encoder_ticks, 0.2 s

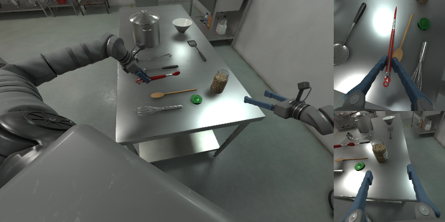R joints 96 44 -126 93 -123 -6 -143, 680 -125 135, 57 68 -47, 76 -64 0, 108. L joints 32 78 -37 105 -113 71 145, 532 428 116, 40 -28 -87, -58 -82 0, 13. Camera 83 37 617, 51 30 -81, 50 -86 0
3138,2550,617,3105,647,1985,426,108,2410,2931,1632,3242,758,2854,3699,13

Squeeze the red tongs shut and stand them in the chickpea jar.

3138,2550,616,3105,647,1984,426,108,2662,2805,1540,3169,627,3183,3506,0
